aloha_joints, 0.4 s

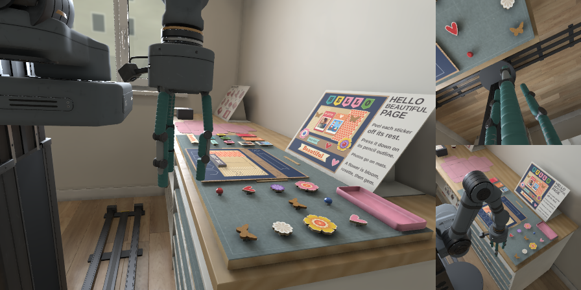R joints 96 -91 17 146 -8 20 -25, 257 -181 104, -1 -2 -100, 31 -95 1, 62. Torso joints 751. Base. Camera 218 -562 251, 26 93 -25, 97 -25 7
[1.681, -1.589, 0.294, 2.555, -0.145, 0.349, -0.441, 0.48, 0.751, 0.000, 0.000, 0.000]

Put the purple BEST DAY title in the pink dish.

[1.547, -1.883, 0.415, 2.381, -0.118, 0.410, -0.169, 0.49, 0.751, 0.000, 0.000, 0.000]
